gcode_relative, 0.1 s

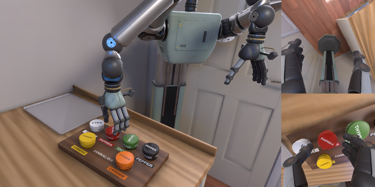R 431 -457 89, 1 0 -100, 88 48 1, 75, tips 0 -48 145, 23 45 146, 0 45 146, -23 45 146. L 482 57 275, 0 0 -100, 0 -100 0, 126, tips 0 76 145, 23 -74 147, 0 -74 147, -23 -74 147. Base. Camera 1079 -522 502, -89 23 -39, 23 97 5

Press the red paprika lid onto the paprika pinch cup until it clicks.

T1 G91 G1 X-5.0 Y-4.3 Z11.4 A0.0 B0.0 C0.0 S74.6
